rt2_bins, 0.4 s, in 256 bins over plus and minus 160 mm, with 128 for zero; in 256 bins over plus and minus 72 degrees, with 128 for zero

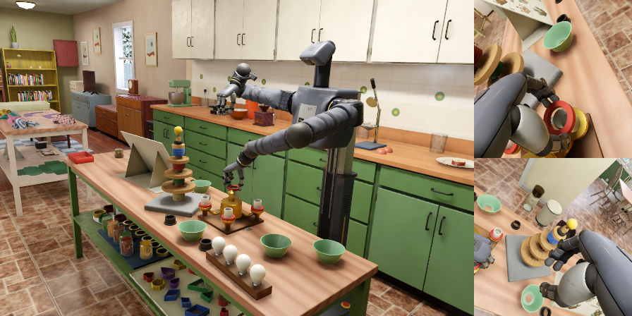R 429 -210 442, 0 0 -100, 98 21 0, 25, tips 15 27 125, 24 66 125, 6 67 125, -10 41 66, -22 39 59. L 447 -67 119, 0 0 -100, -45 90 0, 48, tips 16 -14 124, 24 -77 125, 6 -77 126, -10 -43 56, -22 -41 51. Base. Camera 1111 1329 663, -42 -87 -26, -90 43 3

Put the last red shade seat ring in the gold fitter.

0 128 128 128 128 128 128 190 128 128 128 128 128 128 128 128 128 128 128 128 128 128 128 128 127 121 128 128 128 165 128 128 128 128 128 128 128 128 128 128 128 128 128 128 128 128 128 128
